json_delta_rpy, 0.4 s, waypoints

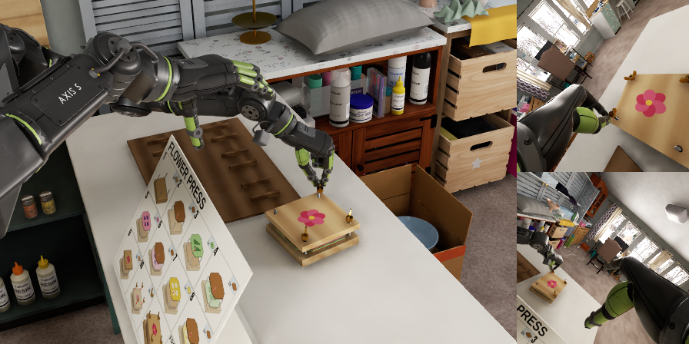R 451 -118 417, 36 21 -91, 78 46 42, 96, tips 15 -12 123, 21 106 124, 4 107 125, -13 107 122, -28 105 102. L 650 182 85, 13 2 -99, -96 27 -12, 0, tips 17 -42 124, 16 -55 126, 6 -45 63, -10 -43 56, -22 -41 51. Base. Camera 410 -984 870, 8 84 -54, 99 -12 -4

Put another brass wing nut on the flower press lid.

{"right": {"position": {"x": -0.1, "y": 0.0, "z": 0.1}, "thumb": {"thumb_x": -0.8, "thumb_y": 0.1, "thumb_z": 0.5}, "index": {"index_x": 0.0, "index_y": 0.1, "index_z": 0.3}, "middle": {"middle_x": -0.1, "middle_y": -0.2, "middle_z": 0.0}, "ring": {"ring_x": -0.3, "ring_y": -0.1, "ring_z": 0.1}, "little": {"little_x": -0.7, "little_y": 0.3, "little_z": -0.1}}, "left": {"position": {"x": -0.8, "y": -0.8, "z": -6.0}, "rotation": {"roll": 0.2, "pitch": 0.0, "yaw": 0.0}, "grip": 0.01, "thumb": {"thumb_x": 2.6, "thumb_y": -14.0, "thumb_z": -5.1}, "index": {"index_x": 2.2, "index_y": 14.1, "index_z": -5.3}, "middle": {"middle_x": 0.0, "middle_y": 0.0, "middle_z": -0.1}, "ring": {"ring_x": -0.2, "ring_y": 0.2, "ring_z": 0.0}, "little": {"little_x": 0.6, "little_y": 0.9, "little_z": 0.7}}, "base": {"forward": 0.0, "left": -0.1, "turn_left": 0.0}}
